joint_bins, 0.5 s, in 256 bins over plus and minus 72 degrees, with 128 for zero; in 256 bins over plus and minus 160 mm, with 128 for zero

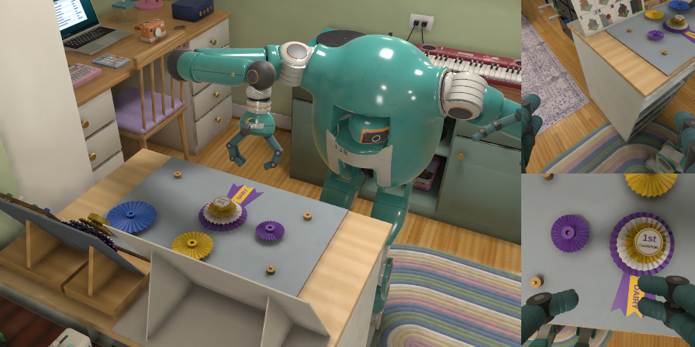R joints 95 76 -49 132 91 -95 160, 424 -188 981, 26 4 -97, 14 -99 0, 52, tips 0 -35 132, 12 34 134, -12 34 134. L joints -14 53 96 141 -54 93 -101, 233 364 1082, 64 -45 -63, -63 -78 -8, 126, tips 0 75 145, 12 -74 147, -12 -74 147. Torso joints 414. Base. Camera 1408 337 1747, -73 -37 -58, -46 89 0

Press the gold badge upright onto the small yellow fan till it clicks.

done
